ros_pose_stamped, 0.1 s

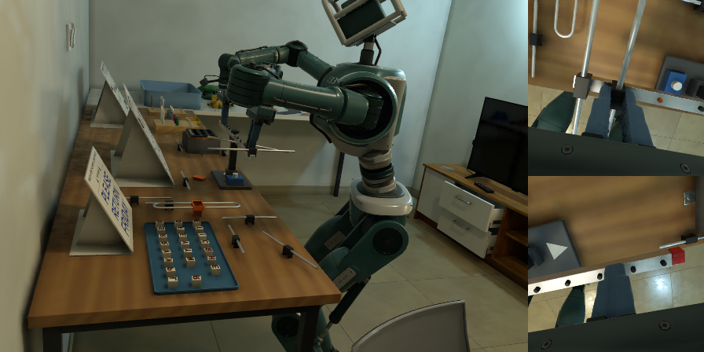R 467 -268 176, 0 -1 -100, 36 -93 1, 0. L 330 73 186, 15 5 -99, 36 -93 0, 13. Base. Camera 215 1417 509, 5 -95 -30, -99 -8 11
right_pose: {position: {x: 0.4670, y: -0.2680, z: 0.1762}, orientation: {x: 0.983, y: 0.182, z: -0.002, w: 0.007}}
right_gripper: {position: 0.0000}
left_pose: {position: {x: 0.3304, y: 0.0734, z: 0.1856}, orientation: {x: -0.980, y: -0.182, z: -0.078, w: 0.013}}
left_gripper: {position: 0.0132}
base: {forward: 0.0000, left: 0.0000, turn_left: 0.000}

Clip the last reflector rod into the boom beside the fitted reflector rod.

right_pose: {position: {x: 0.4669, y: -0.2681, z: 0.1756}, orientation: {x: 0.983, y: 0.182, z: -0.002, w: 0.007}}
right_gripper: {position: 0.0004}
left_pose: {position: {x: 0.3335, y: 0.0743, z: 0.1827}, orientation: {x: -0.982, y: -0.183, z: -0.037, w: 0.006}}
left_gripper: {position: 0.0002}
base: {forward: 0.0001, left: -0.0001, turn_left: 0.000}
